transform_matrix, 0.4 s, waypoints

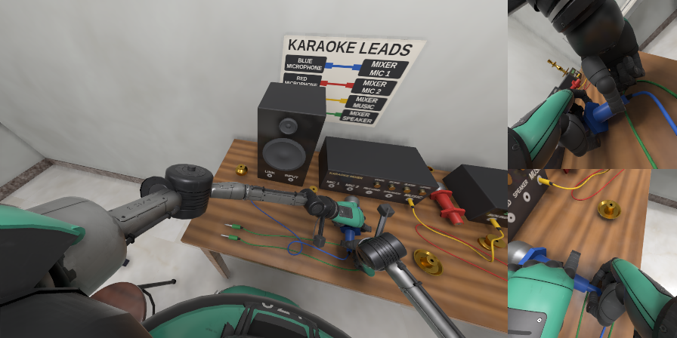R 347 -222 19, 39 39 -83, -9 -89 -45, 1, tips 14 35 106, 18 58 109, 6 45 63, -10 43 56, -22 42 51. L 414 -234 24, 22 -33 -92, 0 94 -34, 12, tips 15 -29 107, 23 -68 109, 6 -45 63, -10 -43 56, -22 -42 51. Base. Head 14 45. Camera 102 20 594, 65 17 -74, 24 -97 -1
right matrix: 0.916 -0.088 0.392 0.347 -0.251 -0.887 0.387 -0.222 0.314 -0.453 -0.834 0.019; gripper: 0.001; thumb: 0.014 0.035 0.106; index: 0.018 0.058 0.109; middle: 0.006 0.045 0.063; ring: -0.010 0.043 0.056; little: -0.022 0.042 0.051
left matrix: -0.976 0.002 0.217 0.414 -0.071 0.942 -0.328 -0.234 -0.205 -0.336 -0.919 0.024; gripper: 0.012; thumb: 0.015 -0.029 0.107; index: 0.023 -0.068 0.109; middle: 0.006 -0.045 0.063; ring: -0.010 -0.043 0.056; little: -0.022 -0.042 0.051
base: 0.000 0.000 0.000
head: 0.244 0.786

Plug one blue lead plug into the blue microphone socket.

right matrix: 0.912 -0.085 0.402 0.355 -0.252 -0.888 0.384 -0.224 0.325 -0.451 -0.831 0.022; gripper: 0.000; thumb: 0.021 0.054 0.094; index: 0.023 0.036 0.093; little: -0.021 0.041 0.052
left matrix: -0.977 0.013 0.213 0.405 -0.059 0.943 -0.328 -0.236 -0.205 -0.333 -0.920 0.022; gripper: 0.000; thumb: 0.019 -0.051 0.095; index: 0.021 -0.046 0.096; ring: -0.011 -0.043 0.056; little: -0.021 -0.041 0.051
